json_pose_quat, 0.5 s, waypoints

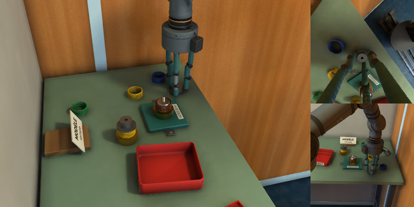R 486 -407 21, 0 0 -100, -100 -4 0, 40. Camera 761 396 580, -20 -78 -59, -97 25 0
{"arm": {"position": [0.486, -0.407, 0.021], "rotation": [0.003, 0.722, -0.692, 0.000], "gripper": 0.040}}

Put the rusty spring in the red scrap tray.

{"arm": {"position": [0.492, -0.401, 0.090], "rotation": [0.047, 0.677, -0.731, 0.065], "gripper": 0.075}}
